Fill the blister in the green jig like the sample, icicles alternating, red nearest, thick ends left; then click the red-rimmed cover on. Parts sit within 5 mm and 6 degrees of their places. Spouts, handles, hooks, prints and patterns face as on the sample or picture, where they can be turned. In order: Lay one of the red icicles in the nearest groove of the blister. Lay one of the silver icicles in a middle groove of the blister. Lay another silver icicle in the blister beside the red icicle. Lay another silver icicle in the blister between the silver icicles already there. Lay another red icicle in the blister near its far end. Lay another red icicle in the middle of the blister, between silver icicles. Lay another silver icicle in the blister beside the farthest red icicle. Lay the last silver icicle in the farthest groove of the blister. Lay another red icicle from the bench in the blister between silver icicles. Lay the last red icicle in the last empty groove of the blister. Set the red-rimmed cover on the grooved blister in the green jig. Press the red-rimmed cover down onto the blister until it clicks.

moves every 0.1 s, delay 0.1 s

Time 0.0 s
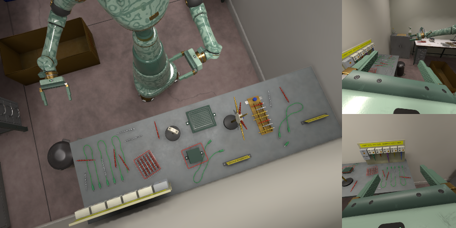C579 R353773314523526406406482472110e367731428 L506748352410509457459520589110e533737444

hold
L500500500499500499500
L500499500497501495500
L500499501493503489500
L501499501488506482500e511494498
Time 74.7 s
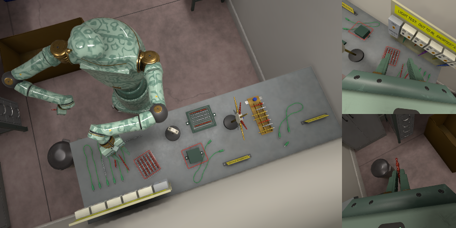C579 R306847327436577500500500600008e281773354 L434780242540575447420500440046e479745292

L502500501 B503488479
hold
hold
hold
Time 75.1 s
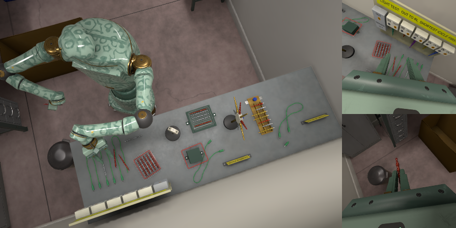C579 R299847333436577503505500600008e276773359 L421780241537574445417500444046e471745289

hold
hold
hold
hold
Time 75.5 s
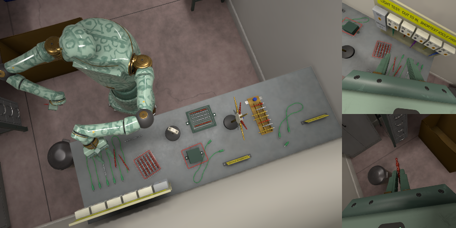C579 R299847332436577503505500600008e276773359 L422781241537575445417500444046e472745289

hold
hold
L500505501
L500513501
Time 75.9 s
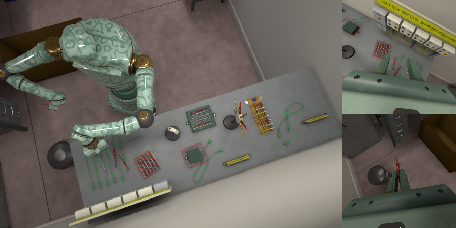C579 R299847332436577503505500600008e276773359 L422781241537575445417500444046e472745289

L500524500
L499534499
L499545499
L499552500
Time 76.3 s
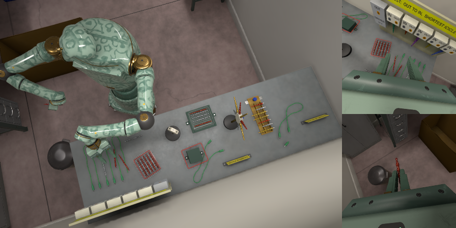C579 R299847332436577503505500600008e276773359 L421795241537575445417500444046e472754287

L499553500
L498554500e499539498
L498553500500501500500e498539500
L498553500e496536501
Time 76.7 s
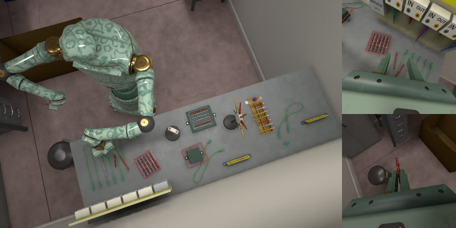C579 R299847332436577503505500600008e276773359 L421818241537575445417500444046e471770286

L499553500e496535503
L498552500e495533504
L499547500
L499540501
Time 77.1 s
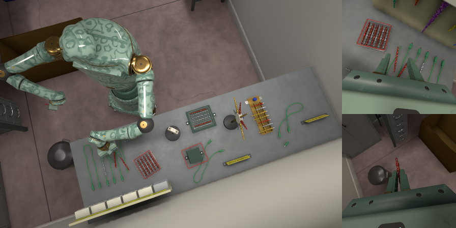C579 R299847332436577503505500600008e276773359 L420840241537575445417500444046e469783288

L499528501
L499518500
L500508500
hold
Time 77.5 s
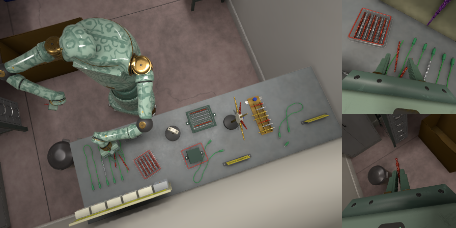C579 R299847332436577503505500600008e276773359 L420849241537574445417500444046e467788289

hold
L502499499
L503499496
L505499494499499500500
L506499494499498500500
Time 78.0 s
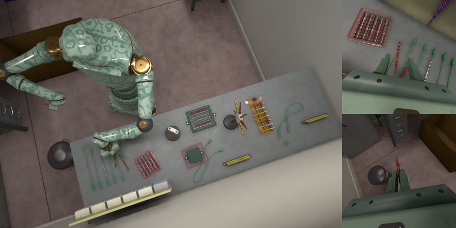C579 R299847332436577503505500600008e276773359 L420849240537575445417500444046e468788289

L505500495500498500500
L503500495
L502499497500499500500
L501499500
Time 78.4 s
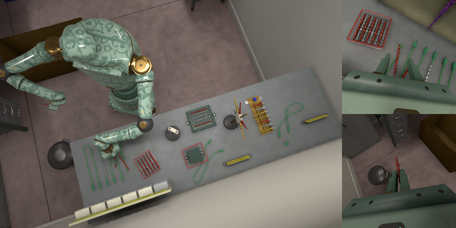C579 R299847332436577503505500600008e276773359 L422849237538574445418500443046e468788289

L500499501
hold
L500500500500500500482
L501503498
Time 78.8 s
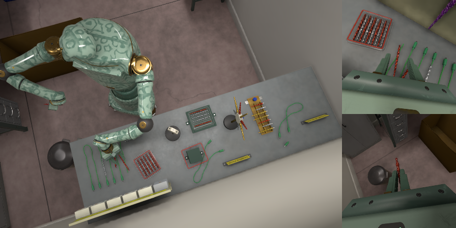C579 R299847332436577503505500600008e276773359 L422849237539574445418500442041e468788289

L503508496
L507516492
L510523488
L511527486
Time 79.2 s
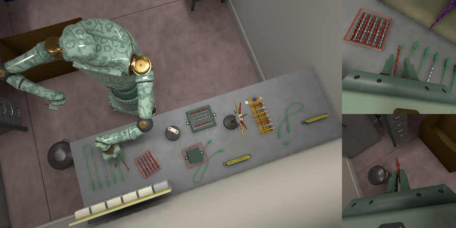C579 R299847332436577503505500600008e276773359 L424854235539574446419500442028e467791290

L510528486
L507523489
L505517493
L503510497
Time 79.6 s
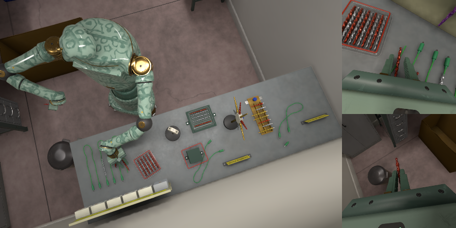C579 R299847332436577503505500600008e276773359 L428864229539574446419500442028e465795291

L501505500
L500502500500500500478
hold
hold
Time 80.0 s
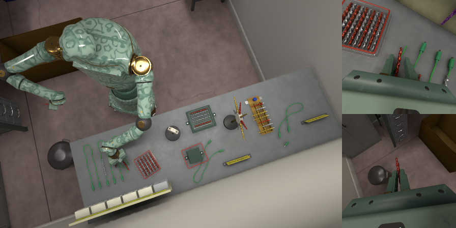C579 R299847333436577503505500600008e276773359 L429866229539574446419501442017e465796292

hold
hold
hold
L500499500
L500495501
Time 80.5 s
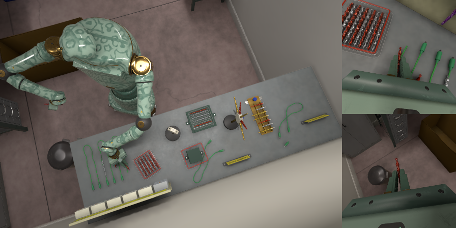C579 R299847333436577503505500600008e276773359 L428866229539574446419501442009e465796292

L503487505500499501500
L508479512500498501500
L513474521500496500500e524485497
L517472528501495500500
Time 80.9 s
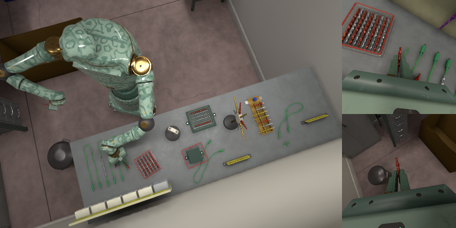C579 R299847332436577503505500600008e276773359 L431858234540575447420500440009e472792290

L522472533501494500500
L525476536501493501500
L528483538501492501500
L530490539501492500500
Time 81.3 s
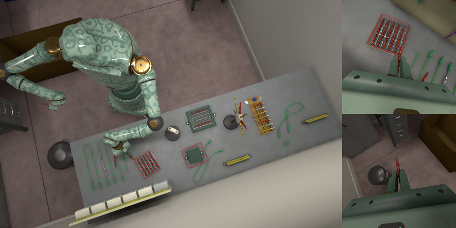C579 R299847332436577503505500600008e276773359 L441849248543576451426499433009e485787291

L533495541502492500500
L534498541502493500500
L535499541501493500500
L535500542501492500500
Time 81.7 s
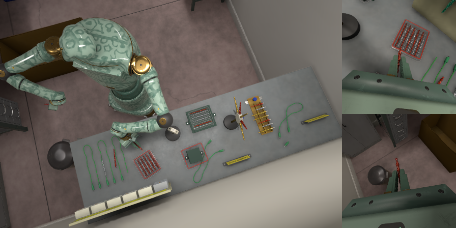C579 R299847332436577503505500600008e276773359 L453847262547577456432499427009e495784294

L535500542501492501500
L534499541502493501500
L531499538502493500500
L527500532501494500500
